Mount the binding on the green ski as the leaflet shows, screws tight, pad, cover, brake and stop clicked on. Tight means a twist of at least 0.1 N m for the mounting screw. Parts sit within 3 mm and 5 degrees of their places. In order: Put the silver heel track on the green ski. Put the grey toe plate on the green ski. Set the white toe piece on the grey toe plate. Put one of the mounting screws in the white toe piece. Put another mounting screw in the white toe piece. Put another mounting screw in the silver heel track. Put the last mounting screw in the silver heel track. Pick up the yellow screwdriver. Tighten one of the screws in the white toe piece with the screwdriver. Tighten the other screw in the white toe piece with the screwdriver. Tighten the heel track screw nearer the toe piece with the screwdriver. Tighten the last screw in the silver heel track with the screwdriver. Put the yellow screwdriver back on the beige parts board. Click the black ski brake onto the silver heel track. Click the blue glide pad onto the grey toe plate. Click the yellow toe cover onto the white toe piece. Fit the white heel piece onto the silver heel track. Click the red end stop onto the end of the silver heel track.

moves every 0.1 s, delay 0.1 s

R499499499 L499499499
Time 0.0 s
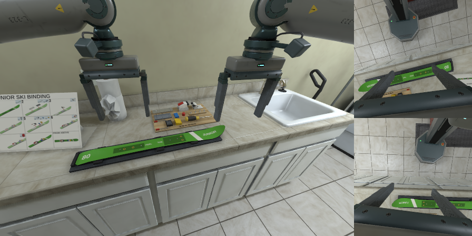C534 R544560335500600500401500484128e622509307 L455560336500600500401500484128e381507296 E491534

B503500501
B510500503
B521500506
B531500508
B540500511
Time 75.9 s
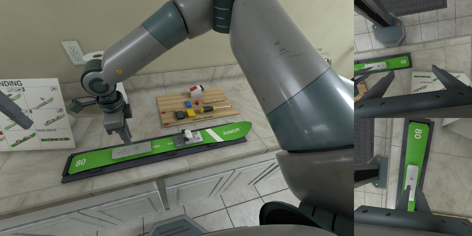C546 R451609322500600500475500597020e527506339 L383567299500600500403500476128e336528235 E486546

R562490540
R562496540e563504507
R562499540e562506504
R563502540e560508502
R563504540500500499520
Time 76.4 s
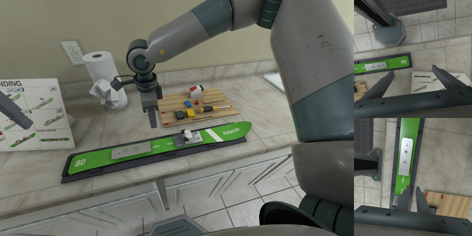C546 R474604339499600500475500597020e554505342 L383567299500600500403500476128e335528235 E486546

R563507541
R562508541
R563510541e554517495
R563511540e551517493
R562512540e547518492
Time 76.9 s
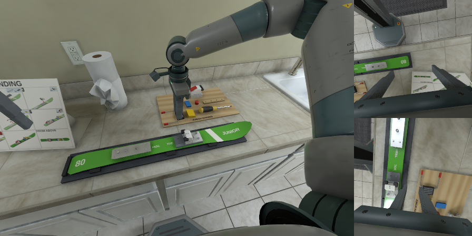C546 R499607356500600499475500597040e578512342 L382567299500600500403500476128e335528234 E486546

R562512540e545519491
R562514540e541521491
R562514540e538521491
R561515540e534521491
R560515539e529520492
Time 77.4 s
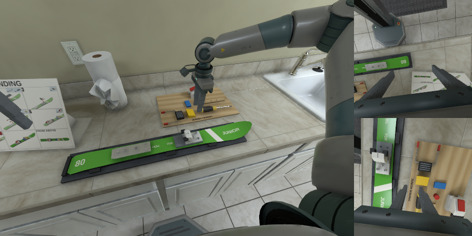C546 R523612373500600499475501597040e597519338 L382567299500600500403500476128e335528234 E486546

R557515536e525520493
R550514532e520517494
R538511524e512513497
R526507516e507508498
R513503508
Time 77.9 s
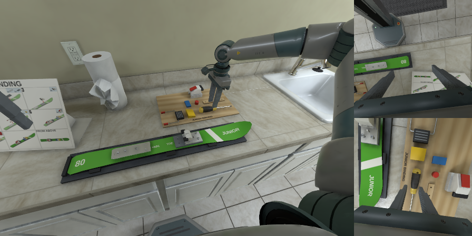C546 R545618387500600499475501597040e608527335 L382567299500600500403500476128e335528234 E486546

hold
R501499500501500500500
hold
hold
R501506499
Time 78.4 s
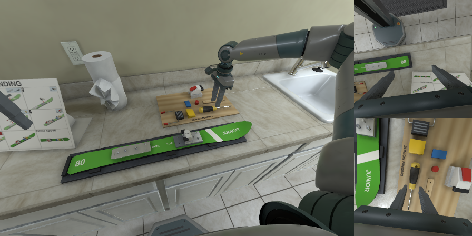C546 R548619389500600500475500597040e609527334 L382567299500600500403500476128e335528234 E486546

R501514499e500513504
R501522498500501500500e501521505
R501526498e501522505
R502524498e499518505
R501518498500501500500
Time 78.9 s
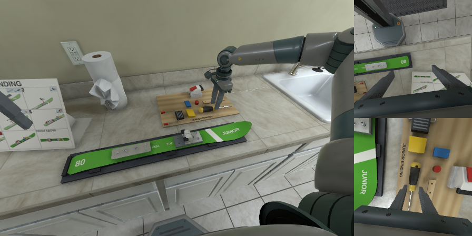C546 R548625389500600500475500597040e610532335 L382567299500600500403500476128e335528234 E486546

R501511498
R500505498500501500460
hold
hold
hold
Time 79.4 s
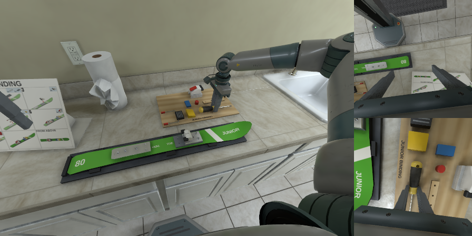C546 R548630389500600500476500597027e609535336 L382567299500600500403500476128e335528234 E486546

R500498499 L502499500500499500500
R500490499 L508499502500494501500
R499479498 L518499506499487503500
R492465493500500502500 L531499511497471507500e519462532
R483455486500500504500 L541498515494455510500e533436540
R469454476499500508500 L548497517491442512500e545426549
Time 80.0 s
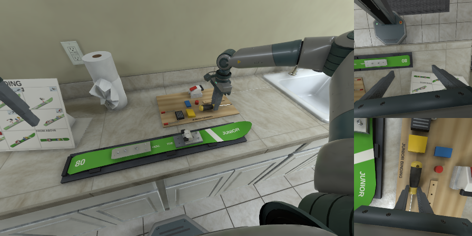C546 R548625389500600500477500597026e610533335 L387567301498600498407497463128e337525239 E486546

R459457468497500512500 L552497517489435512500e552434556
R451463462496500515500 L555498517487433510500e553450559
R446466461496499516500 L557498518485432508460e551464556
R443469459496499517500 L559498518484432504460e545476549
R442470458496499517500 L561497518483433501460e537485541
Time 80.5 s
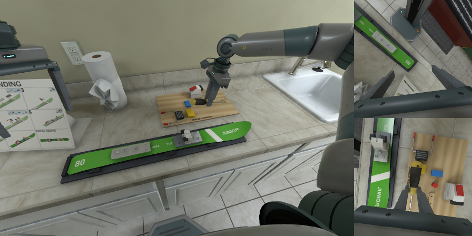C546 R531609377485599497477499597026e612527332 L407567308493597476469475408113e355499260 E486546

R442470458495500518500 L563497519484433497468e527492530
R442470457495500518500 L564497521485433494500e517496520
R442471457495500518500 L565497524486432491500e507500508
R441472457496500518500 L564496526488432488500
R441472457496500518500 L563496528490432486500e484510489
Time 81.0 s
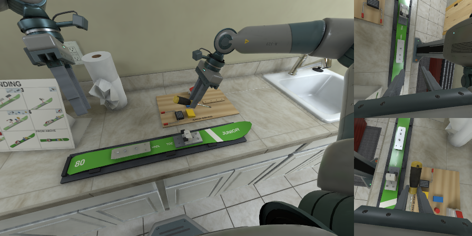C546 R511598362464593492476500597026e612526332 L430566316523589461545455423056e367494272 E486546

R441473457495500518500 L561495530493432484500
R444474459495500518500e489501508 L555494530496435483500
R449476462496500517500 L548494529499440484500
R460481470497500513500 L537494522500455487500
R472486479498499509500 L527495515501471491500
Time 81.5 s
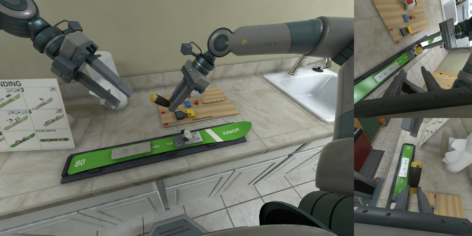C546 R486587344442580486477500597026e609526334 L457565330565576498576435499056e363494265 E486546

R484492488 L515497508502486495500
L507498503
L502499500501498499500
hold
hold
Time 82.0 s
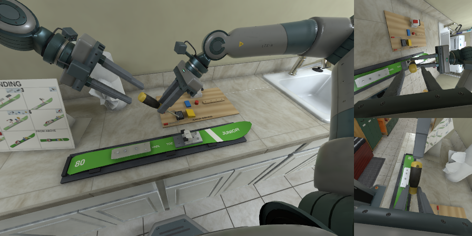C546 R479584338436575484476500597026e606526336 L463564334569571516569429517056e364490262 E486546

hold
hold
hold
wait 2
L505505500
L511511502501499500500
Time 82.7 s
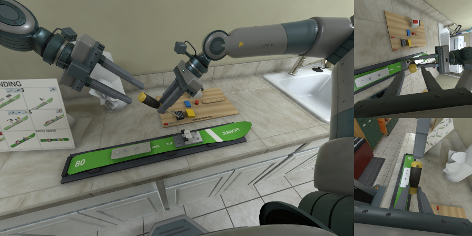C546 R479584338436575484476500597026e606526336 L463564334569571517569429517056e363490262 E486546

L518520504
L523524506501499499500
L525526506
L525525506
L521520504
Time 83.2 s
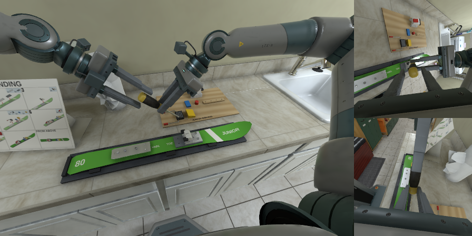C546 R479584338436575484476500597026e606526336 L470572336569570518568429517056e367491269 E486546

L516514502
L509508500
L504503499501500500460
L501501499501500500460
L500500499500500500460
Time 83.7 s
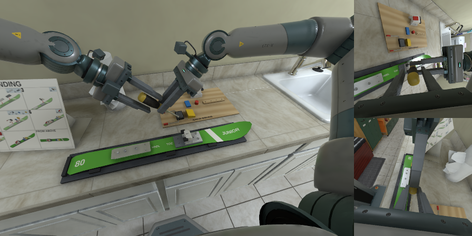C546 R479584338436575484476500597026e606526336 L476578337569570518568429517054e372492275 E486546

L499499499500500500471
R500499499500500500518
hold
hold
hold
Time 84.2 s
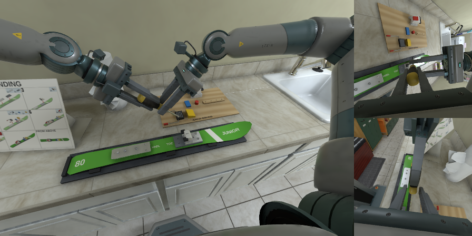C546 R479584338436575484476500597044e606526336 L476578338569570518568428517029e372492275 E486546

R501498499
R505493500
R512485502
R522474504
R532466507
R541467513e531502479
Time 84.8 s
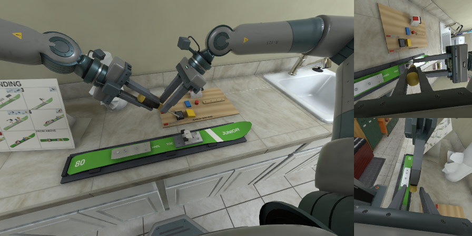C546 R481581339436575484476500597044e609525334 L476578338569570518568429517029e372492275 E486546

R545474517e532505478
R535485514500500500500 Le497506503
Le493512504
Le488518505
Le486523506
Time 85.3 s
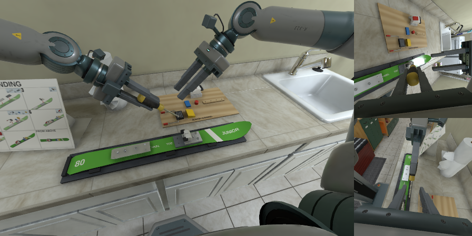C546 R496571345435575484476500597044e619527326 L476578338569570518568429517029e371493276 E486546

L499499499e484525506
Le484527506
Le484529507
Le484531507
Le484533508
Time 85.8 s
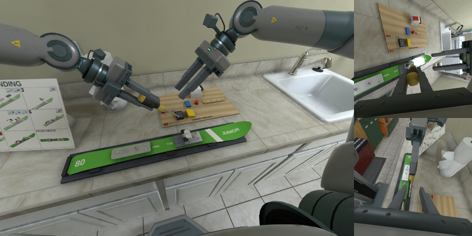C546 R497571345436575484476500597044e620526326 L476578338569570518568429517029e365502277 E486546

Le485535508
Le485537508
Le486539508
Le488541509
Le489542509
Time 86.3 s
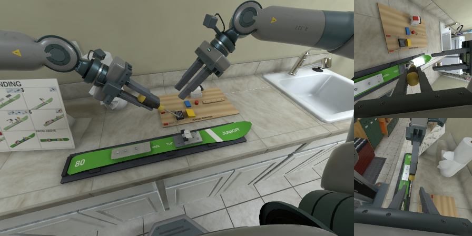C546 R497571345436575484476500597044e620527326 L476578338569570518568429517029e360514280 E486546

Le491543510
Le493543510
Le494544510
R511501506 L505498499499497502500e503527513
R528503516 L513496500499494505500e515501517
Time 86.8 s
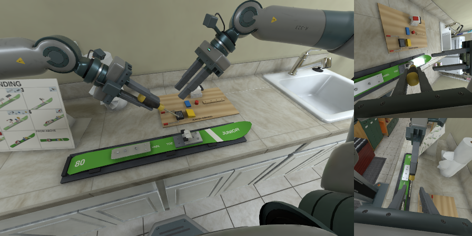C546 R497571345436575484476500597044e620526326 L476578338569570518568429517029e356531283 E486546

R544506526 L528495502495487513500e540463529
R553507531 L543493504492479520500
R555508532 L553493504488472526500
R554508532 L556494504486468528500
R552508531 L556497502483466528500
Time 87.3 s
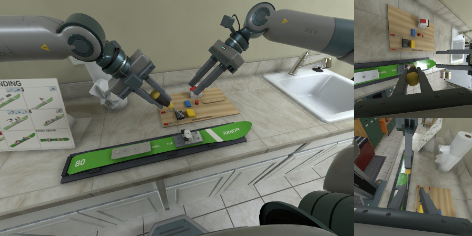C546 R512573355436575484476500597044e628532321 L488576339551583523575444536029e374517295 E486546

R550507531e512510490 L555501500480466526500
R549507530e509508492 L554506498478467523500
R546506529e507507494 L549514496479470519500
R542506526e505508496 L541521495482475515500
R532504519e502505499 L527523496489484509500
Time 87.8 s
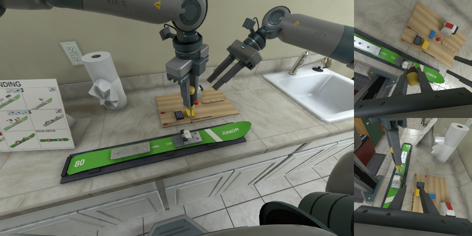C546 R530576367435575484476500597044e632538316 L507577340511599512563483576029e423498307 E486546

R521503512e501503499 L514520497e528520512
R509501505 L504511498
R502499501
hold
hold
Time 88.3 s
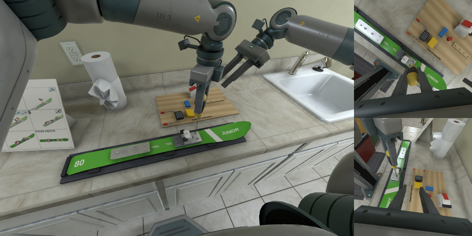C546 R541578374436575484476500597044e633539315 L516585339500600500549500587029e437503311 E486546

hold
L499501498
L498503498500501500500
L498506498
L498507499499502500500
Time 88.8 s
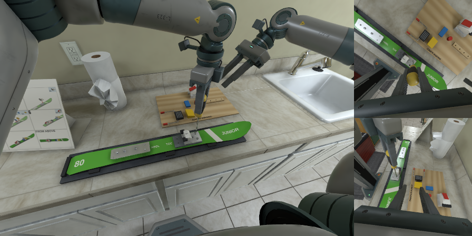C546 R541578374436575484476500597044e633539315 L517585339500600500549500587029e437503311 E486546

L499507499499504500500
L499505499499510500500
L500504498500530500500
L500504498500552499500
L499504499500569499500
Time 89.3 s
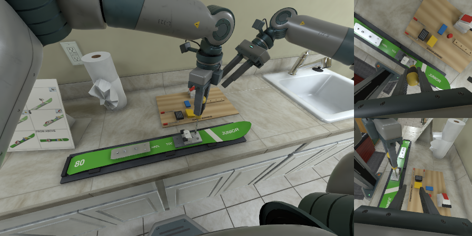C546 R541578374436575484476500597044e633539316 L516587340499600500559501581029e437505313 E486546

L499504499499576499500
L499504499499578499500
L500504499499579499500
L500504499499580499500
L500504499500580499500
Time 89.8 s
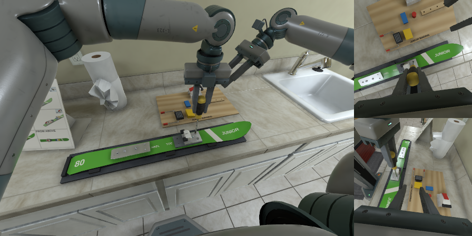C546 R541578374436575484476500597044e633539316 L516587340498600500600502493029e435515317 E486546

L500504499499580499500
L499504499499579499500
L499503499499578499500
L499503498499577498500
L500503498499576499500
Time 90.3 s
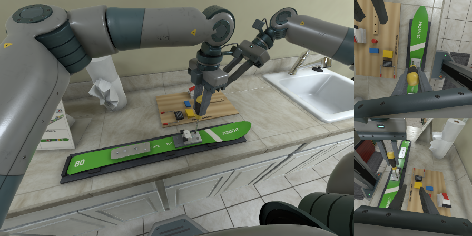C546 R541578374436575484476500597044e633539315 L516588340499600501548501412029e434523320 E486546

L500503498499576499500
L500503498499576499500
L500503498499576499500
L500503498499575499500
L500503498499575499500
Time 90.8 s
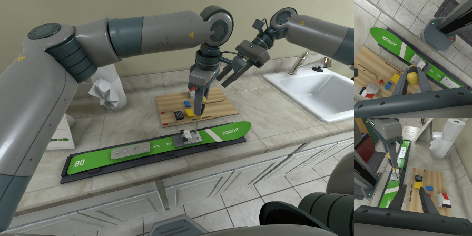C546 R541578374436575484476500597044e633539315 L516588340500600501438501421029e434530322 E486546

L500503498499575499500
L500503498499576499500
L500503498499576499500
L500503498499576499500
L500503498500565499500
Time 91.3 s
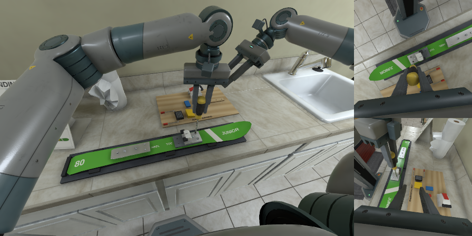C546 R541578374436575484476500597044e633539315 L517588340500600500401500514029e434535323 E486546

L500503498500543499500
hold
hold
hold
hold
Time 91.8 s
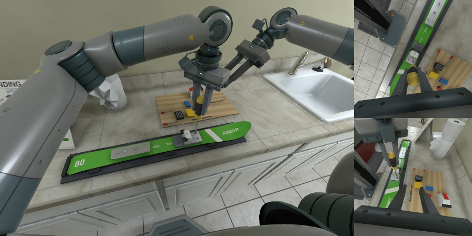C546 R541578374436575484476500597044e633539316 L516588340500600500425500566029e435538323 E486546

L500500498500501500500e500495499
L500497498500498500500e499485497
L500496498500478500500e497463492
L500494498500454499500e496461491
L499494498500435499500e498466492
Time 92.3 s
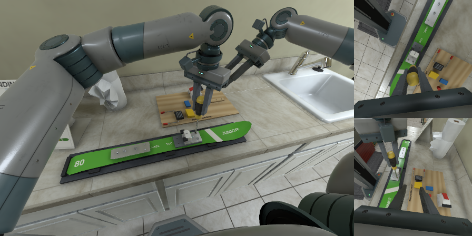C546 R541578374436575484476500597044e633539315 L517587339500600499422500563029e434533322 E486546

L499495498500427499500e499477494
L498498499500425500500e500481494
L499499499500424500500
L499499499500424500500
L499498499500424500500
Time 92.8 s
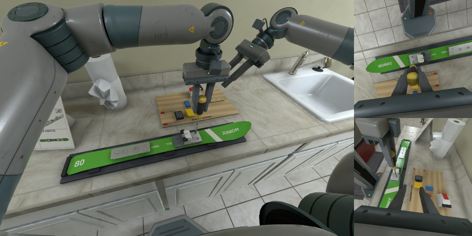C546 R541578374436575484476500597044e633539315 L517586340501600500404500472029e433521319 E486546

L499498499500426500500
L499499498500428499500
L499499498500430499500
L499499498500428500500
L499498499500425500500
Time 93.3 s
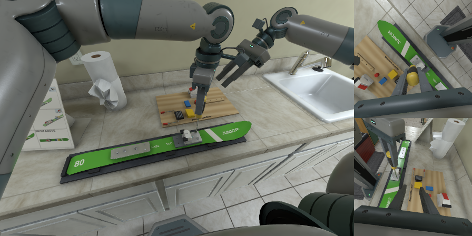C546 R541578374436575484476500597044e633539315 L517586339501600500475500403029e434513316 E486546

L499499498500422500500
L499498498500420500500
L499499498500420500500
L499498499500420500500
L499499499500420500500
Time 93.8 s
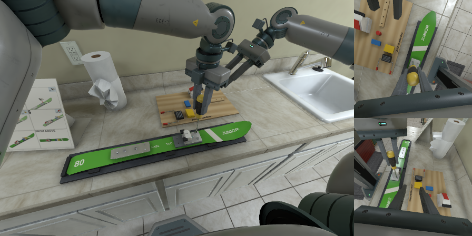C546 R541578374436575484476500597044e633539315 L516586339500600500574500433029e436504312 E486546

L499498499500420501500
L499499498500420501500
L499500498500420501500e521473481
L499503499500420500500
L499506499500435500500e524478481
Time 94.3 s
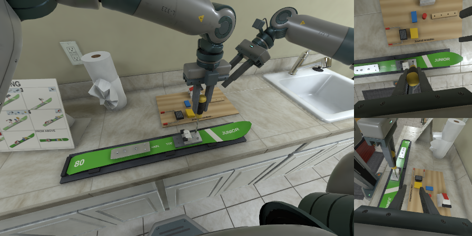C546 R541578374436575484476500597044e633539315 L516586339499600499593501538029e442494306 E486546

L499505499500479500500
L499504498501527500500
L500502498500562500500
L499502499500576499500
L499502499499580499500
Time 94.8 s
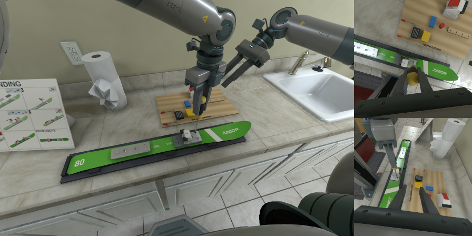C546 R541578374436575484476500597044e633539316 L516587340498600500583501556029e445490303 E486546

L499502499499581499500
L499502499500581499500e485532521
L499502499499581499500
L499502499499581499500
L500502499499582499500
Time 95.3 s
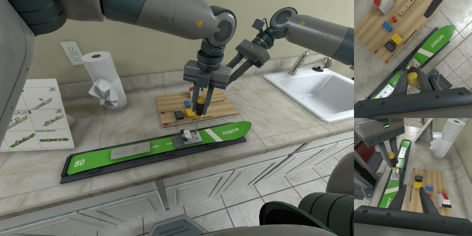C546 R541578374436575484476500597044e633539315 L516588339498600501592502461029e439502311 E486546

L500502499499582499500e490531515
L500502499499581499500
L500502499499580499500
L500502499499579499500
L499502499499578499500
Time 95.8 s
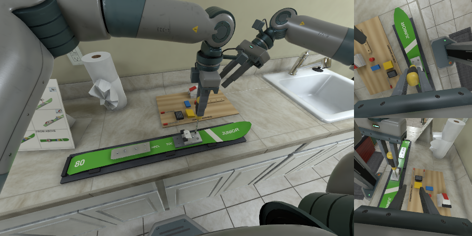C546 R541578374436575484476500597044e633539315 L517588340499600501495501400029e435512316 E486546

L499502499499577499500
L499502499499577499500e496525508
L499502498499577499500
L500502498499578499500
L500502498499578499500
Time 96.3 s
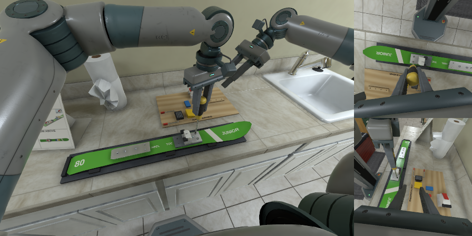C546 R541578374436575484476500597044e633539315 L517588340500600501415500447029e434521319 E486546

L500502498499578499500
L500502498499577499500
L499502498499560499500
L499502498499537499500
hold
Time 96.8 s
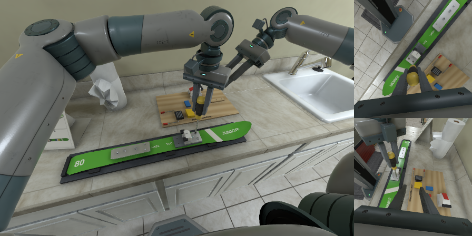C546 R541578374436575484476500597044e633539315 L517588339500600500417500556029e434528321 E486546

hold
hold
hold
L500499499499502499500
L500497499499498499500e501495499
